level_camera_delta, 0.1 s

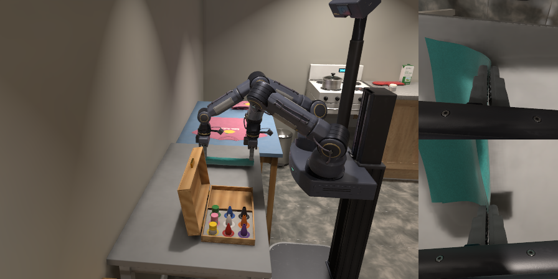R -21 713 1498, 1 100 0, -11 0 -99, 2. L 225 712 1471, 0 100 0, -11 0 -99, 2. Base. Camera 783, 0 38 92, 100 0 0

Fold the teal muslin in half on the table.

R497522461500500500498 L496521461500500500503 B500500500
